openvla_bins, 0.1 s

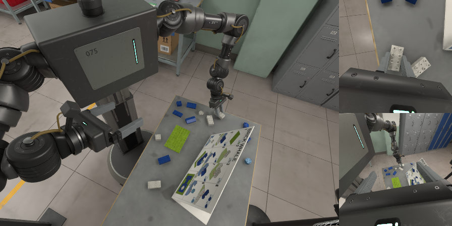R -125 3 466, 63 -39 67, 78 37 -51, 110. L 322 1 1089, 29 78 55, -72 56 -41, 30. Base. Camera 1715, 3 -57 -82

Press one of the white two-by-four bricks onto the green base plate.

128 128 128 128 128 128 255 124 126 120 128 134 137 0 128 128 128
